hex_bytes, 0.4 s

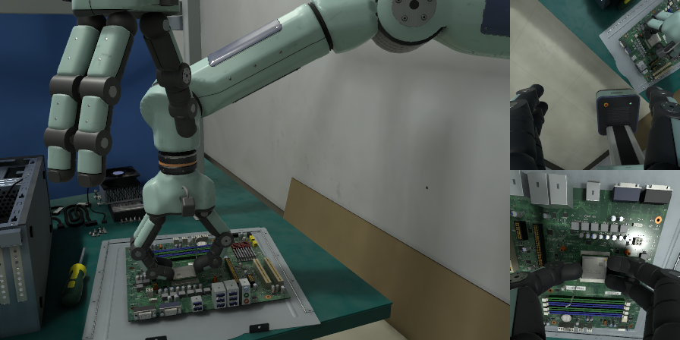R -118 392 728, 0 100 0, -97 0 -26, 32, tips 0 -29 159, 15 26 160, -15 25 160. L -112 106 467, 0 100 0, 36 0 93, 152, tips 0 92 177, 15 -91 178, -15 -91 178. Camera 409, 0 28 96, 100 0 0

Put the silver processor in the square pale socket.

80A800839800800800E29800800800800800800800800800800800800800800800000800800800800800800800800800
